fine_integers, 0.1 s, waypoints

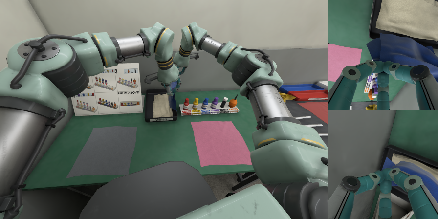R 712 -295 204, 46 3 -89, -78 49 -39, 0, tips 0 -5 146, 7 1 147, -3 7 146. L 526 -197 198, 13 -26 -96, 86 51 -3, 0, tips 0 7 144, 5 -2 145, -9 -5 144. Base. Head -17 43. Camera 106 -28 506, 70 -21 -69, -30 -96 0
71162,-29486,20415,-13716,23306,-2986,0,0,-540,14615,736,66,14741,-325,654,14561,52555,-19666,19842,14189,25185,-2408,0,0,714,14420,515,-223,14517,-932,-548,14420,0,0,0,-3002,7500

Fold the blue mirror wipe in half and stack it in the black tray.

69253,-26911,21390,-13562,23842,-2671,3639,0,1998,12887,-2705,-1528,11735,2453,-1394,11864,50707,-16740,20414,13834,25113,-2668,0,0,39,14092,-770,456,13676,224,119,13721,31,75,-1,-3016,7498
